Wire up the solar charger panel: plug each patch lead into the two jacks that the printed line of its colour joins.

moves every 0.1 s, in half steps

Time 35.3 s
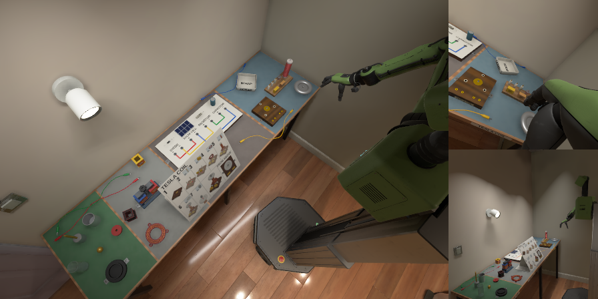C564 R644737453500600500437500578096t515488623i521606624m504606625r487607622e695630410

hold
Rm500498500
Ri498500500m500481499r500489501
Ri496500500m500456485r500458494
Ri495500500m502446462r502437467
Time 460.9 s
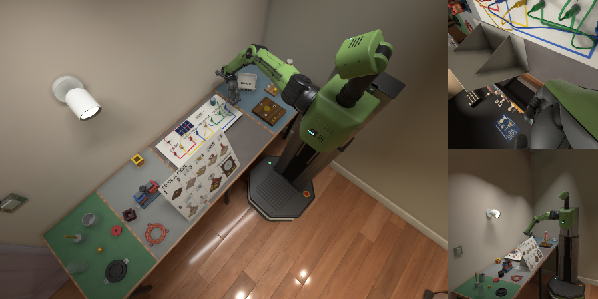C564 R521752454534445424497580441014t517526606i518567608m506543575r490540566e542702480

R500498500
hold
hold
hold
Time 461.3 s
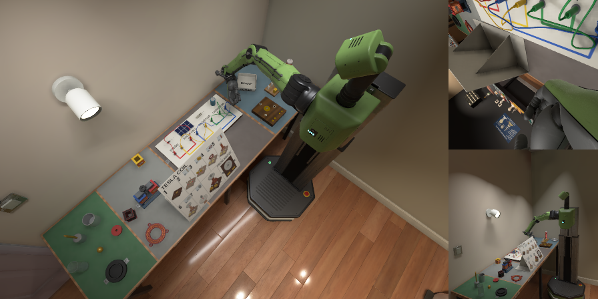C564 R521752454534445424497580441014t517526606i518567608m506543575r490540566e542702480

done
